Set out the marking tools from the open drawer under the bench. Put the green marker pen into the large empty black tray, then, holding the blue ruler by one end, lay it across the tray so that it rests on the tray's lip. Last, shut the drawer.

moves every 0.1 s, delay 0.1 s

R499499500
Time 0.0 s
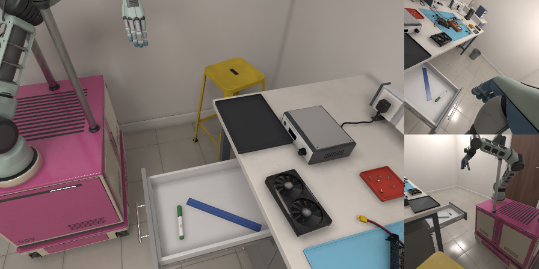C546 R454593452500600499524499403080t513490603i518589604m503590605r489590602l476588586e347580491

R491501505500499500500
R479504512499496500500t500501500i500499500m500499500r500499500
R467507520499494500500t500504501i500498501l500499500
R459508525499493500500t500514503i500493502m500496500r500498500l500499501
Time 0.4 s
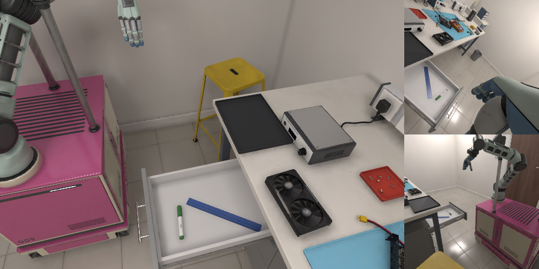C546 R445595457500600499529499404080t513491604i518588605m503589605r489589602l476587586e336580494

R455509527499492500500t500501500i500499500m500498500
R453510528499492500500m500498500r500498500l500498501
R454510528499492500500l500499501
R453510529498491501500t500498500i500500501m500499500r500498500l500499501
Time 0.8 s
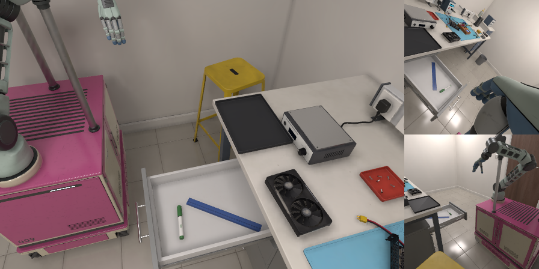C546 R426599469501600497541497409080t513493604i518586605m503587605r490587602l476585587e312581498

R454510528498491501500m500499500
R454510528499492500500t500502501i500498501m500498500r500498500l500498501
R453510528499492500500r500499500
R454510528499492501500t500501500m500499500
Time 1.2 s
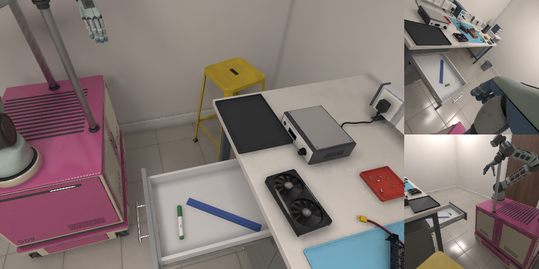C546 R405604481501600495552495415078t513494605i518585606m503585605r490585602l477583588e288586499

R454510529499492501500t500505501i500498500m500499500r500499500
R453510529499491501500t500520503i500490502m500495501r500498500l500501500
R453510527498491500500t500503501i500499500m500499500
R452510526498492500500t500516501i500494501m500495500r500498500l500499500
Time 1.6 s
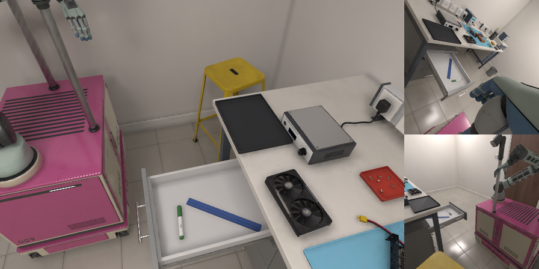C546 R385609494501600493563494423062t513505607i518579607m503582606r490583602l477583588e267592495

R452510522499492501500t500492497i500503498m500500499l500499500
R449510518499491501500t500507501i500495501m500496500r500498500l500499501
R450508508499492500500t501521498i499487501m500492500
R450506495500494501500t500501500i500499500m500497500r500498500l500499501
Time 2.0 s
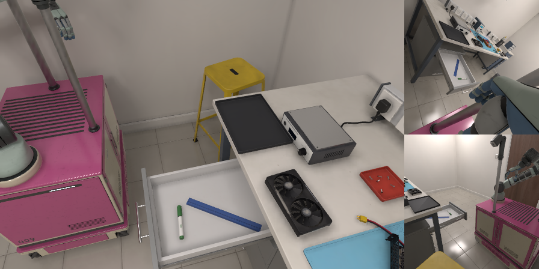C546 R363613501502600492572493431053t513510607i518575607m503578605r490582602l476582589e248598487

R459502477502497502500t501510498i500495500m500496500
R471498461505501502500t499484498i500510498m500503500
R483495451506504502500i500507499m500503500
R492494447506505503500t499487499i500506499m500503500r500499500l500499500
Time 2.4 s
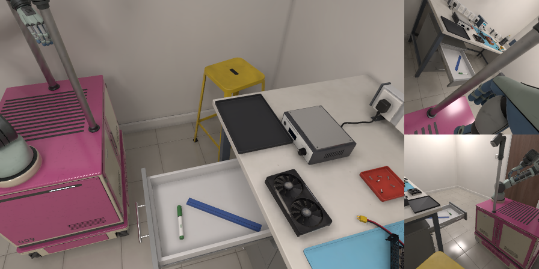C546 R349612486500600498572499431056t513508605i517578606m503577605r490580602l477581589e235599473

R499493445506505503500t500493499i500500499m500501500r500498500l500499501
R504491444507505503500i500500499m500499500r500499500l500501500
R506491445507504503500i500502500m500499500r500498500l500499501
R507491445506504502500t501511500i500497501m500496500r500497500l500497501
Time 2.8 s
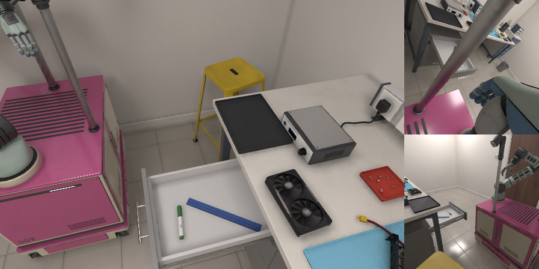C546 R349609462496599510567510427064t512501605i517579605m503578605r490579602l476581590e233592463

R507492445506505502500t500501500i500499500m500499500
R509493447506505503500t501515500i500490500m500496500r500498500l500498501
R512494447506504503500t500497500i500500499m500499500r500499500e514476485
R514495445506504502500l500499501e517474484
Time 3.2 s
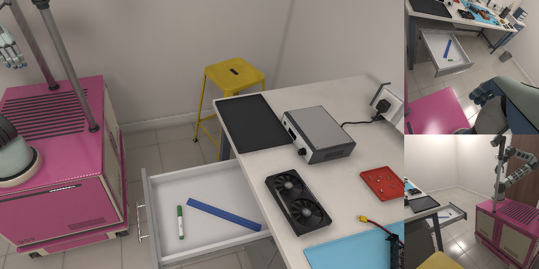C546 R352606439493598520562520424050t513511605i517573606m503574605r490576602l476577591e238583457

R518497447506505502500i500501500r500498500e522472486
R522499450506505502500t500498500i500499500m500499500r500499500
R526502452506504502500t500504500i500497500r500498500l500499500
R530504452506504503500t501518498i500491500m500495499r500498500l500498500
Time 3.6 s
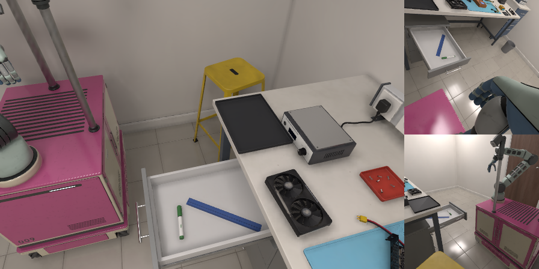C546 R361606416492595531556530423056t513506605i517575605m503574605r490575602l476576591e250570450

R534507458504500501500t500503500i500498500m500498500
R539509462501495499500t501515498i500490500m500494500
R542511467499490497500t500507499i500494500m500496500e536473468
R545513471498488496500t500503500i500496500m500497500r500498500l500499500e536476466
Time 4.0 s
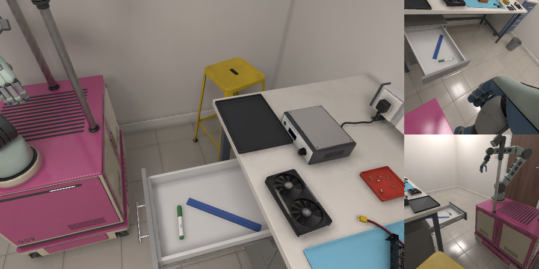C546 R377609398490594533561532428034t514520604i517565605m504568605r490573602l476574591e267556439

R546515476497487495500t499490501i500504500m500501500
R547517480497487495500t499492501i500502500m500499500r500495500l500497501
R549518485498487496500t499491500i500504500m500501500r500498500l500498500
R550519489498487496500t500497500i501500500m500499500r500497500l500497500
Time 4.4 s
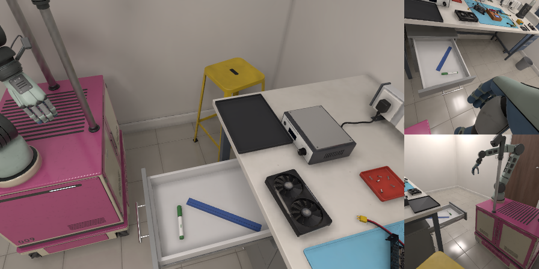C546 R398617388489595528576526441042t513513605i517568606m504568605r490569602l476572592e286547425

R549520492498487495500t500498500i500501500m500501500r500499500l500499500
R550521493498487495500i500499500m500499500l500499500
R550521496498488495500
R550520496498488496500t500501500
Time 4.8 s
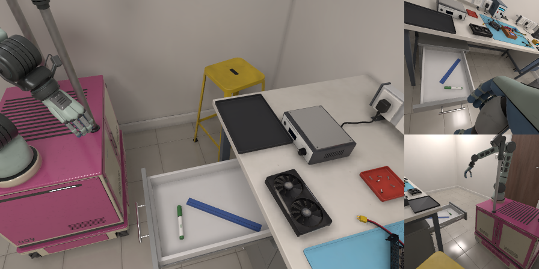C546 R420626385491597523588519456044t512511605i518568606m504568605r490569602l477570592e307543415

R550521496498487496500t500505500i500498500r500498500l500499500
R549521496498487495500t501515498i500493499m500497500l500498500
R549520496498487495500t500507499i500496499m500498500
R549520496498487496500t500499500i500499500m500499500
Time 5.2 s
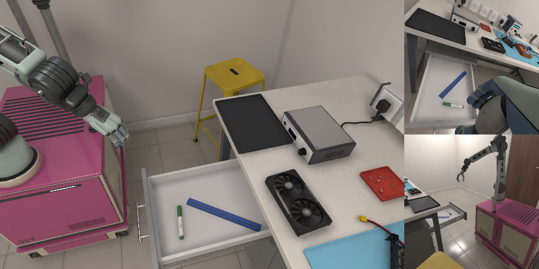C546 R442636382492598518596512474031t513521604i518563605m504565605r490567602l476568592e330544407

R549522496498487496500m500499500r500498500l500499500
R549522495499487495500i500501501m500498500r500497500l500498500
R547524495499488495500
R545527495498488495500t500501500i500499500m500499500r499499500e546519478
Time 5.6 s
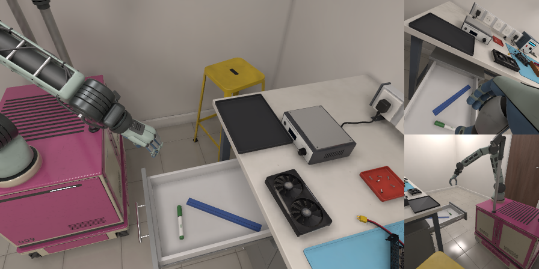C546 R464646379495599514600506493036t513515604i518564606m504564605r490564602l476566592e352550397

R542533495498487495500t500504500i500497500r499499500l500498500
R536537494498487495500t500501500i500499500m500499500
R529542493499490497500r500499500
R523546493499495498500
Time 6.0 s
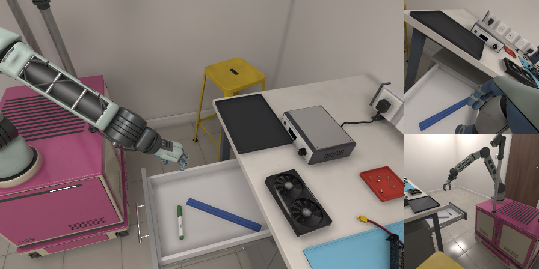C546 R480663376498599511599501511033t513517604i518563606m504563605r489564602l476565592e370561385

R515550493
R508551493
R501553493
R496553494
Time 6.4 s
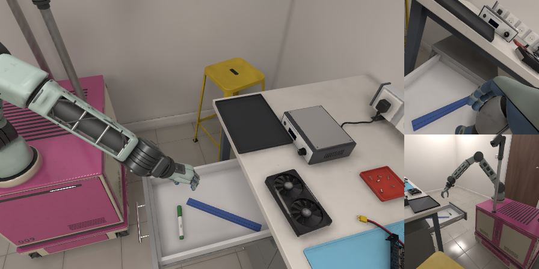C546 R485686372498599510599500513034t512516604i518563606m504563605r489563602l476565592e381573372

R492552494
R490551494
R490548494
R491543495
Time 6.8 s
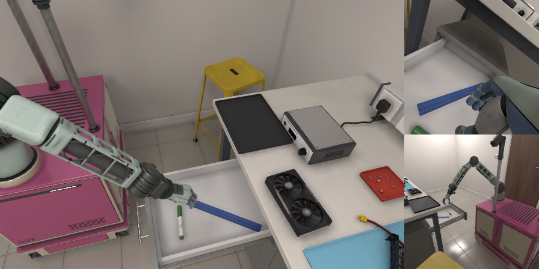C546 R481709370498599510599500513034t512516604i518563606m504563605r489563602l476565592e385587355

R493533497
R494525497
R496515498
R498506499
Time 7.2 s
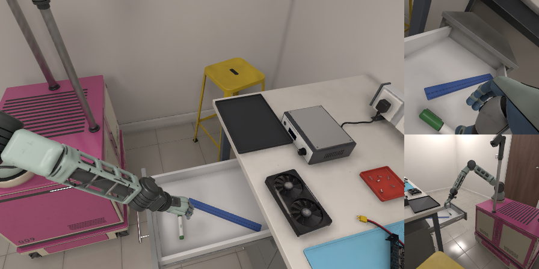C546 R479721368498599510599500513034t512516604i518563606m504563605r489563602l476565592e386597346

hold
R500499501
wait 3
R499498501
hold
R499498501
hold
hold
R498507500
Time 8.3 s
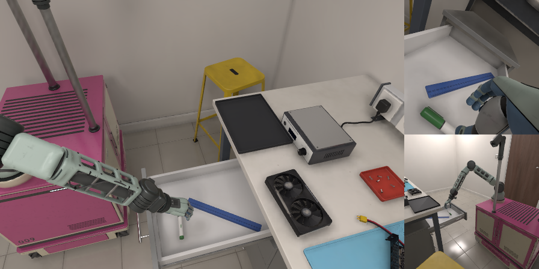C546 R479721368498599510599500513034t512516604i518563606m504563605r489563602l476565592e386597346

R497516500
R497523500501500499500
R498525501
R499525501
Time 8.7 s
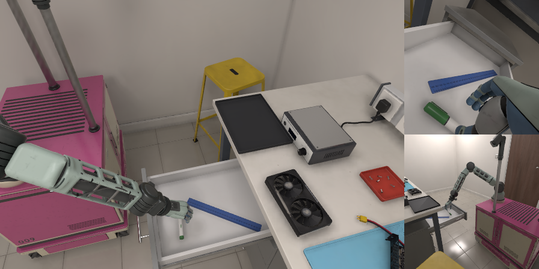C546 R478729368499599511599500513034t512516604i518563606m504563605r489563602l476565592e387606339

R500522501
R500517500
R499512500e501514493
R499506500e500508495
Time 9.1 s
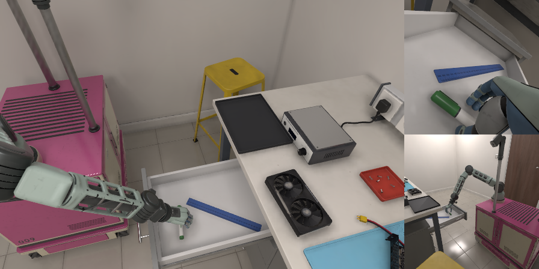C546 R478738369499599511599499513034t512516604i518563606m504563605r489563602l476565592e389614335

Re500503498
hold
Rt500504500i500495500m500497501r500496500l501495500
Ri500494500m500496501r500495500
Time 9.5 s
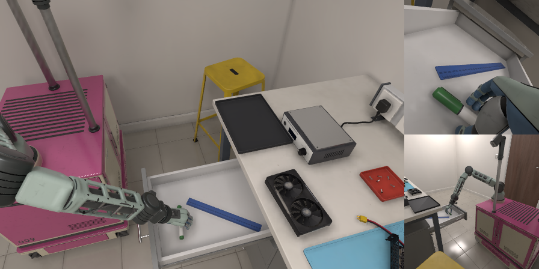C546 R478739368499599511599499513033t513516604i518562606m504562605r489563602l477564592e389615335

Rt500504500i500494499r500495500l500495500
Rt500504500i500493500m500495500r500495500l500495500
Rt500504500i500494500m500494500r500495500l500495500
Rt500504500r500495500l500495500
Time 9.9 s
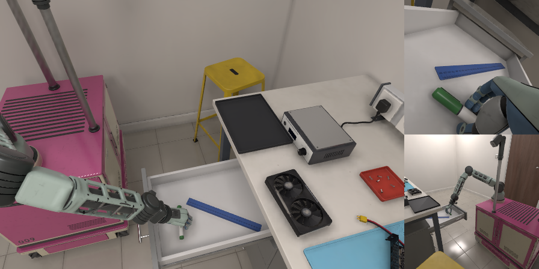C546 R478739368500599511599499513021t513521604i518554606m504557605r489556602l477557592e389615335

Rt500504500i500494500m500495500r500495500l500495500
Rt500504500i500494500m500495500r500495500l500495500
Rt500504500i500495500m500495500r500495500l500495500
Rt500499500i500499499m500495500r500495500l500495500
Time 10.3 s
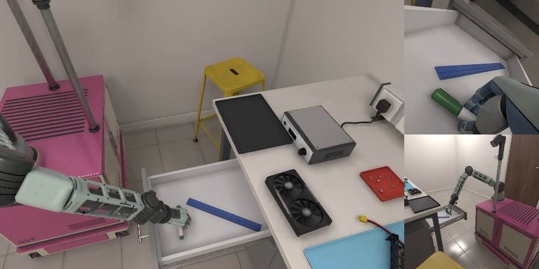C546 R478739368499599511599499513014t513524605i518550606m504552605r489551602l477551592e389614335

Ri500500499m500495500r500500499l500495500
Rt500500499m500495500l500495500
Rm500495500r500502500
Rt500510498i500496499m500499499r501500500l500499500
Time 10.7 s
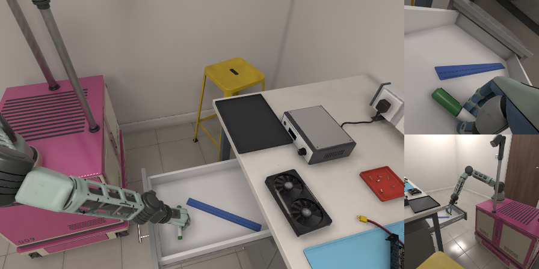C546 R478739368499599511599499513015t513521605i518550605m504548606r489550602l476545592e389614335

Rt501517496i500492498m500498498
Rt501522493i499490496m500497497r500498499
Rt501519494m500495498
Ri499489496
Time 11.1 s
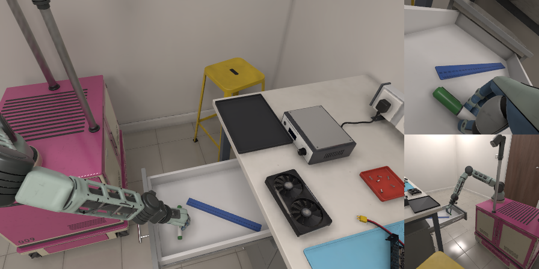C546 R478739368499599511599499513011t513525604i517549605m504549605r490549601l476545592e389614335

Rm500494498l501499500
hold
hold
R507489500
R515476499
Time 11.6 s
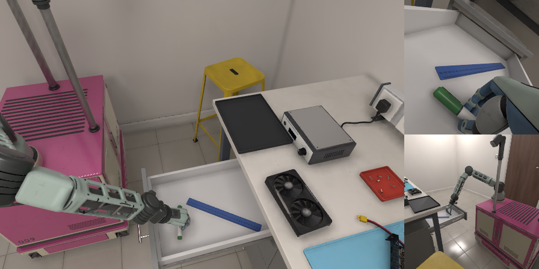C546 R478739368499599511599499513011t513525604i518549606m503549605r489549601l477545592e390613336

R521465499
R525458498
R526452500
R525450502499502500500
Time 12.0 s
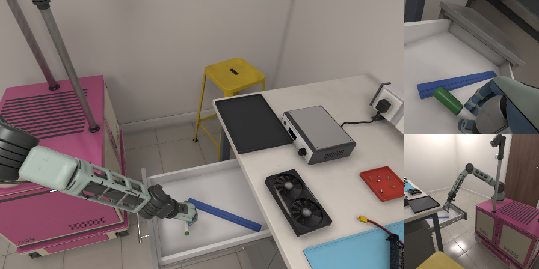C546 R488723367499599511599499513011t513525604i518549606m503549605r489549601l477545592e393599351

R523449503499506499500e505466548
R522447505499509498500e502467549
R520448506499511497500e500470549
R518448508499511498500e499473551
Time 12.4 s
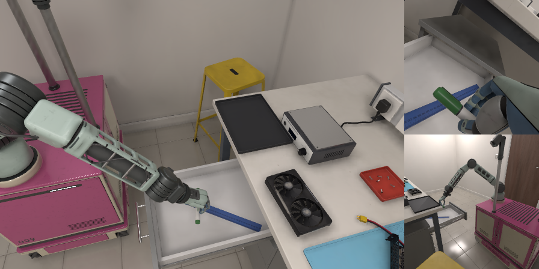C546 R499701369502599510600497503011t513525604i518549606m503549605r489549601l477545592e394585372

R518448509499511498500e499477553
R518448510499510498500e499480555
R518449511499510498500
R520448512498511497500
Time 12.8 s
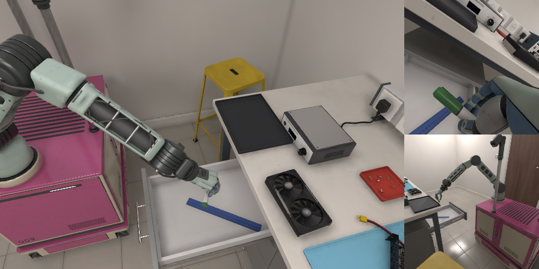C546 R507679372507599509599494487011t513525604i518549606m503549605r489549601l477545592e394577395

R521449514498511497500
R522453517499511498500
R524455522499511498500
R526459525499510498500
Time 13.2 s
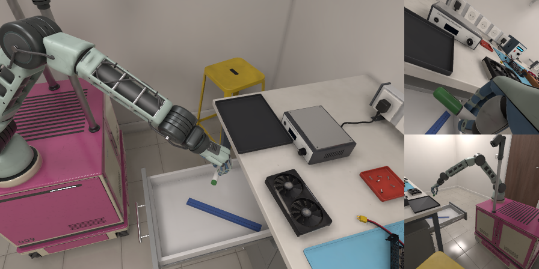C546 R517658378512599506595490470011t513525604i518549606m503549605r489549601l477545592e396577417

R528466531499510497500
R529476537499511497500e516527547
R529489543499511497500
R530499546499511497500
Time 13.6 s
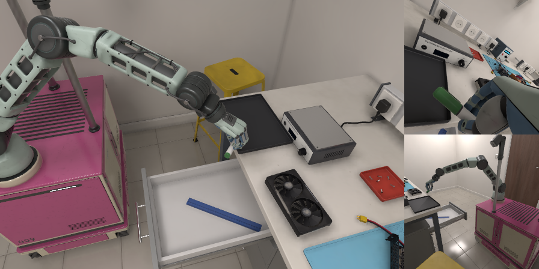C546 R530645392516599502589487456011t513525604i518549606m503549605r489549601l477545592e402587436

R529507545499511498500
R527513540499510498500l499500500
R522519529499506498500
R518523519
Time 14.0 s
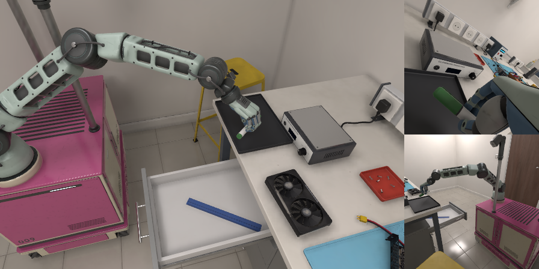C546 R543649410519598498581483443011t513525604i518549606m503549605r489549601l477545592e411606447

R512521511
R507516505
R503508502
hold
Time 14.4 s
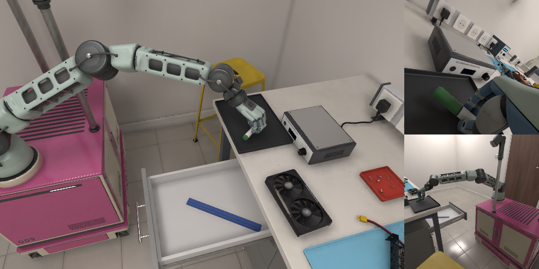C546 R549658414520598498580483443011t513525604i518549606m503549605r489549601l476545592e414613448

hold
hold
hold
R499498499t500517495l501500500
hold
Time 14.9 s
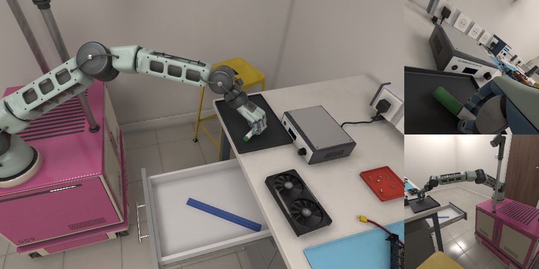C546 R549658414520598498580483443011t513525604i518549606m503549605r489549601l476545592e415612447

R498498499
hold
hold
hold
hold
